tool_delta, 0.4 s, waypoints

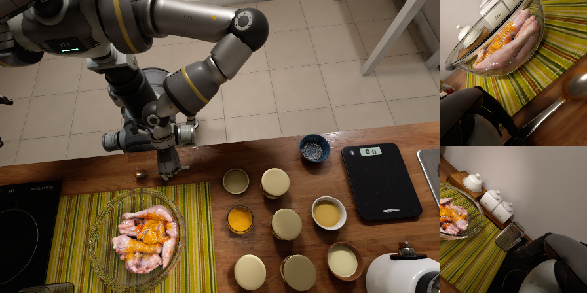R -487 424 247, 0 100 0, 8 0 -100, 81, tips 13 -10 103, 18 89 104, 3 90 105, -11 90 102, -24 88 86. L -209 733 228, 1 100 -1, -12 1 99, 0, tips 15 -28 91, 16 -45 91, 6 -37 54, -8 -35 48, -18 -35 44. Camera 750, -7 92 39, 100 7 0

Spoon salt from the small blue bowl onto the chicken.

R500501500 L500501518500500500499t501496498i500503498m500500500r500500500l500501501
